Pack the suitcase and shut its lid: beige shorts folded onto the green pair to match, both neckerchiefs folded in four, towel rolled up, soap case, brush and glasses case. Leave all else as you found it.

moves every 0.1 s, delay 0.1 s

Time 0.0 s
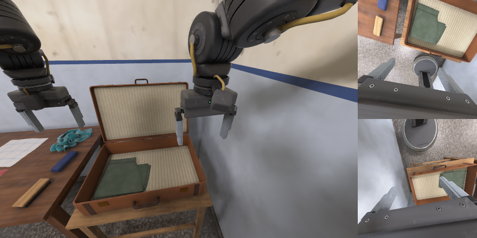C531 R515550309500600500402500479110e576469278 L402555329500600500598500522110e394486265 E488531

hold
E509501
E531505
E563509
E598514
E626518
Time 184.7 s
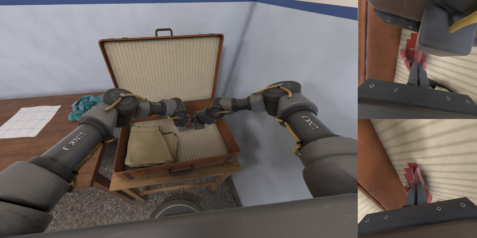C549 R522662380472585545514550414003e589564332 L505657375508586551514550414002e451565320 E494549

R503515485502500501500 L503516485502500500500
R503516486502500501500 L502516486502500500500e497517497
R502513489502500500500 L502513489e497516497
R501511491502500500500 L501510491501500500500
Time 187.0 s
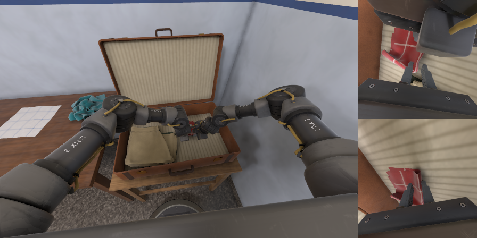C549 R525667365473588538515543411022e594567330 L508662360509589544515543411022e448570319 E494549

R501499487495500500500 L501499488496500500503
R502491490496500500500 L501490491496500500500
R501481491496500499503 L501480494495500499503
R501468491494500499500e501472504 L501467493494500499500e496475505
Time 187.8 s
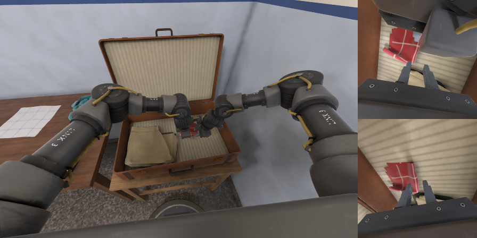C549 R526652356475594525517529406028e596553331 L509646352511595531516529406031e446559321 E494549

R510465494494491492500e496466500 L485470484491490501504e496467503
R515467496495488491500e498465498 L476473481491489502500e489461502
R518468496495488491504 L468474478491488502500e482460500
R520470497494488491500 L462476477490488502500e474464499
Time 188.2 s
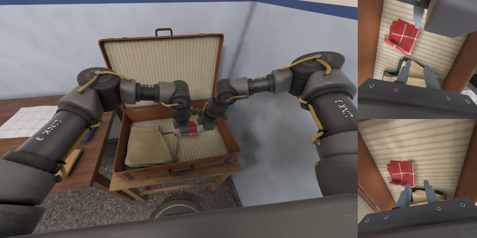C549 R530637353482597515530520407033e595540330 L504634346507598521527518405035e443547322 E494549

R520471498494488491500 L458477476490488502504e469465497
R518470500495488491500 L456476476490488502500e468461494
R515472499495488491503 L458477476490488502500e467469493
R510469499496487493500 L461473477492487502500e467470491
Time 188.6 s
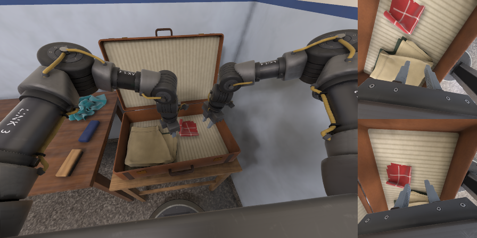C549 R538625353492600505546508412037e595528329 L488624336502600509542507410039e431532320 E494549

R505470499497487495500 L465473480494486501503e470470489
R502470500498486497500 L468472482496485501500e470470487
R501469500499486498500 L470471483498484500500e468475486
R500469500500486499500 L470470483499484500500e467477484
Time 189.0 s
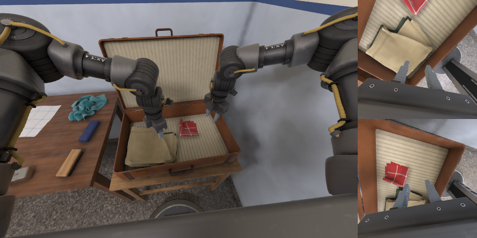C549 R541613352499600500563500422040e592518327 L474613328500600501559501419042e418520316 E494549

R500469499500485500503 L469469484499483500500e466479482
R500470499500485500500 L470469485499483500500e468480481
R500470500500486500504 L472469486500483500503e471476478
R500475500500488500500 L477474488500486500500e477477479
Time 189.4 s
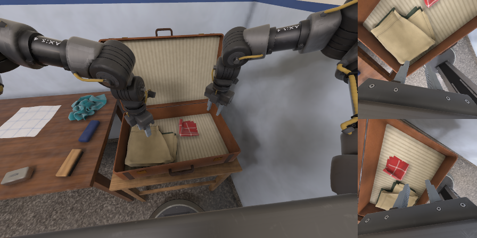C549 R541600352500600500577500436043e592509323 L462601322500600500576500435042e405511309 E494549

R500482499500491500500 L483482491499490500500
R500491500500495500500 L491490496
R500497501 L497496499
L500500500500500501500
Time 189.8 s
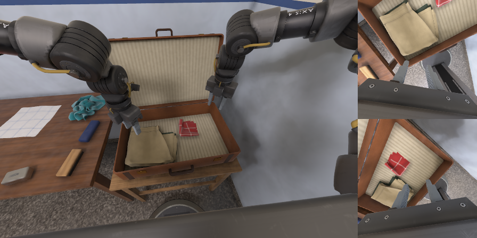C549 R541592352500600500585500447044e591504321 L454592318501600500585500447045e397504302 E494549

hold
hold
hold
hold
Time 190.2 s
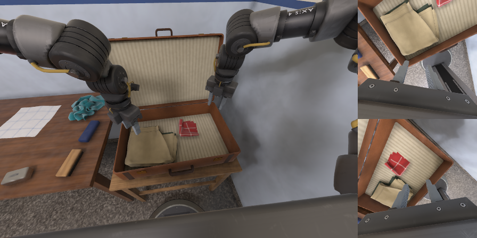C549 R541592352500600500585500447044e591504320 L454592318500600500585500447045e398504302 E494549

hold
hold
B500500503
B500500509
B500500517
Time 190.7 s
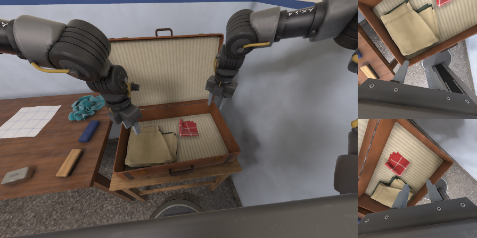C549 R541592352500600500585500447044e591504320 L454592318500600500585500447045e398504302 E494549

B500500523
B500500529
R499499500 B500500536
R499499500 B500500542
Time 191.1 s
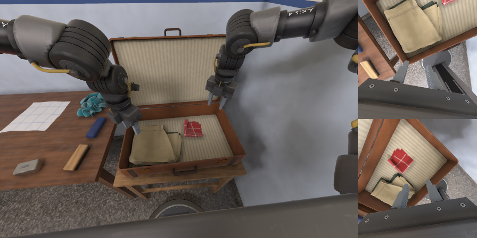C549 R541592352500600500585500447044e591504320 L454592318500600500585500447045e398504302 E494549

L499500499 B500500548
R499500500 B500500553
R499500500 B500500560
B500500564
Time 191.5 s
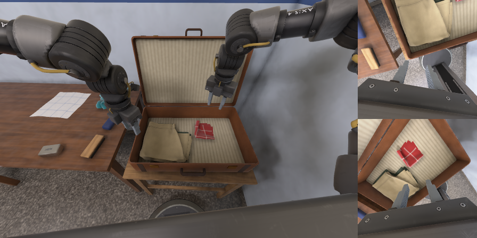C549 R541592352500600500585500447044e591504320 L454592318500600500585500447045e397504302 E494549

B500500569
B500500572
B500500577
R499500500 B500500580
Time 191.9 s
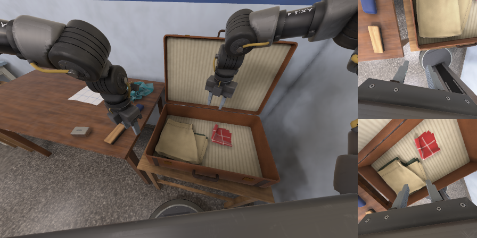C549 R541592352500600500585500447044e591504320 L454592318500600500585500447045e397504302 E494549

L499500499 B500500583
B500500584
L499499500500499500500 B500500586
L500499500 B500500588
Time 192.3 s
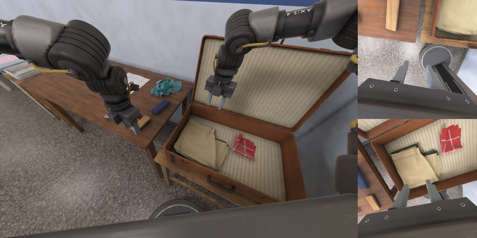C549 R541592352500600500585500447044e591504320 L454593317500600500585500447045e397504302 E494549

B500500589
L500500499 B500500590
B500500588
B500500589
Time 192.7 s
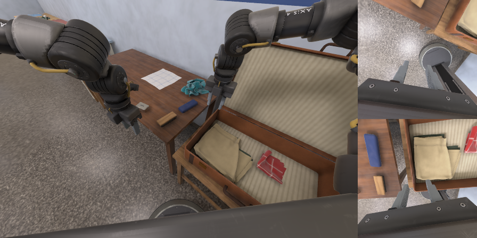C549 R541592352500600500585500447044e591504320 L454592318500600500585500448045e397504302 E494549

B501500587
B501500586
B500500583
B500500580
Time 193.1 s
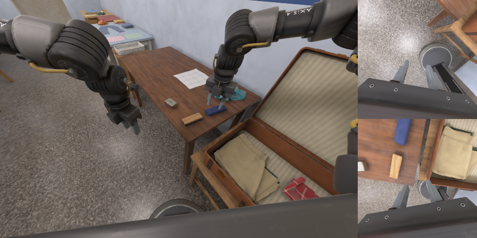C549 R541592353500600500585500447044e591504321 L454592318500600500585500448045e397504302 E494549

B500500576
B500500572
L501500500 B500500569
B500500564
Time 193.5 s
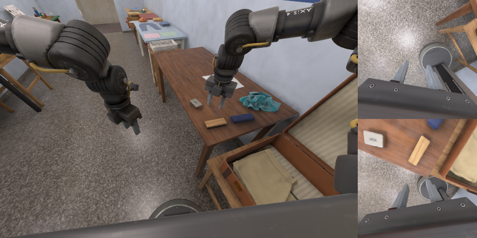C549 R541592353500600500585500447044e591504321 L454592318500600500585500448045e397504302 E494549

B500500558
R501500499 B500500553
B500500547
B500500541
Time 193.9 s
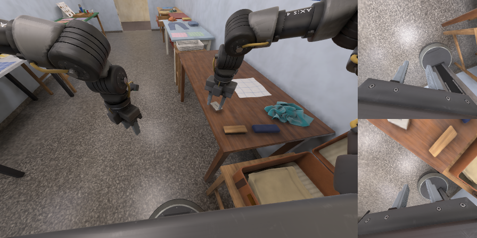C549 R541592352500600500585500447044e591504321 L454592318500600500585500448045e397504302 E494549

R501499500 L501500500 B500500535
B500500529
R501500500 L501500500500501500500 B500500522
B500500515
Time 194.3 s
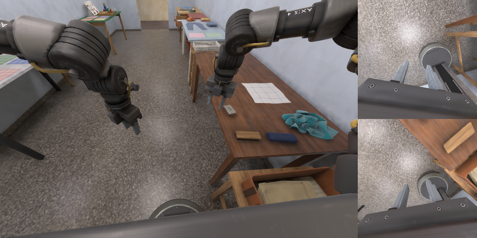C549 R541592352500600500585500447044e591504320 L454593318500600500585500448045e398504302 E494549

R502500499 L502499500 B500500509
hold
hold
L500500500
